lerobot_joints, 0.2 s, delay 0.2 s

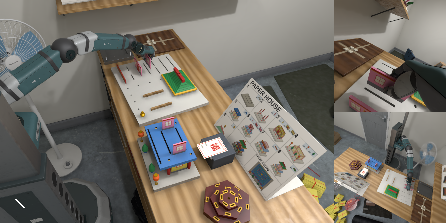R joints 57 68 45 24 31, 526 -666 97, 35 3 -94, 15 -99 3, 3, tips 15 38 124, 24 55 125, 7 56 125. Torso joints 611. Base. Camera -709 -442 928, 67 -19 -72, -27 -96 1
{"j1.pos": 57.1, "j2.pos": 67.8, "j3.pos": 45.2, "j4.pos": 24.1, "j5.pos": 30.7, "grip.pos": 3, "thumb_x.pos": 15.1, "thumb_y.pos": 38.3, "thumb_z.pos": 124.4, "index_x.pos": 23.5, "index_y.pos": 55.5, "index_z.pos": 125.4, "middle_x.pos": 6.8, "middle_y.pos": 56.5, "middle_z.pos": 125.2, "t1.pos": 611.1, "forward.pos": 0.0, "left.pos": 0.0, "turn_left.pos": 0.0}

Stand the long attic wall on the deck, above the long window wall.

{"j1.pos": 60.3, "j2.pos": 55.6, "j3.pos": 54.4, "j4.pos": 27.4, "j5.pos": 30.8, "grip.pos": 0, "thumb_x.pos": 15.3, "thumb_y.pos": 41.0, "thumb_z.pos": 124.5, "index_x.pos": 23.1, "index_y.pos": 54.0, "index_z.pos": 124.8, "middle_x.pos": 6.6, "middle_y.pos": 55.6, "middle_z.pos": 125.4, "t1.pos": 611.1, "forward.pos": 0.1, "left.pos": 0.0, "turn_left.pos": 0.0}
